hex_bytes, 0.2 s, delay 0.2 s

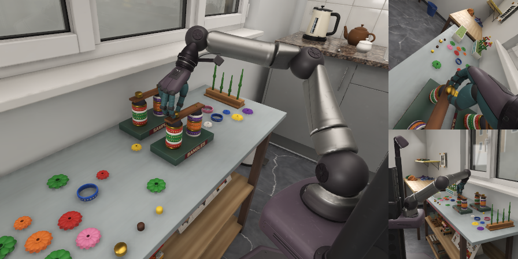R -31 376 702, 0 100 0, -59 0 -81, 19, tips 12 30 123, 24 65 124, 5 64 124, -10 40 61, -21 39 55. Base. Camera 536, 4 53 85, 100 -8 0

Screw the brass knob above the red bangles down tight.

7FF8077FF81480B9B0FBB8198077FD80080080080080080080180D7EE8008077F1800800800
